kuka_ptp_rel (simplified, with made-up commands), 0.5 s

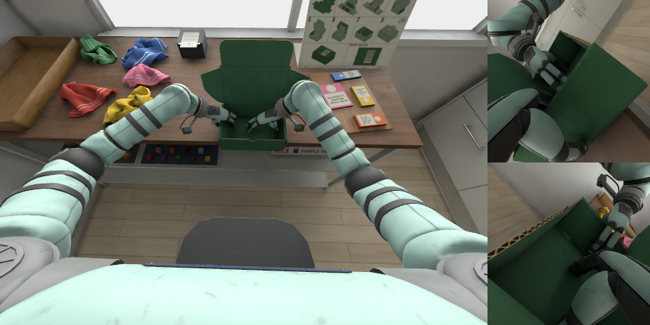R joints 46 21 -24 83 93 -97 -21, 518 -58 773, 1 3 -100, 6 100 3, 81, tips 13 -9 102, 18 89 104, 3 91 105. L joints 50 42 -44 90 98 -60 -35, 537 85 784, 21 -13 -97, -9 98 -15, 29, tips 13 -21 104, 18 -61 105, 4 -63 105. Torso joints 197. Base. Head 2 55. Camera 153 2 1294, 41 2 -91, 3 -100 0

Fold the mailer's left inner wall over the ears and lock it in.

R: GRIP(71.9)
R: SET_middle({middle_x 0.1, middle_y -0.9, middle_z -0.1})
L: PTP_REL {A1 -5.50, A2 0.08, A3 4.82, A4 0.65, A5 4.22, A6 3.91, A7 -12.16}
L: GRIP(7.1)
L: SET_thumb({thumb_x 0.2, thumb_y -8.3, thumb_z -1.2})
L: SET_index({index_x -0.7, index_y 7.3, index_z -1.1})
L: SET_middle({middle_x 0.0, middle_y 5.7, middle_z -0.7})
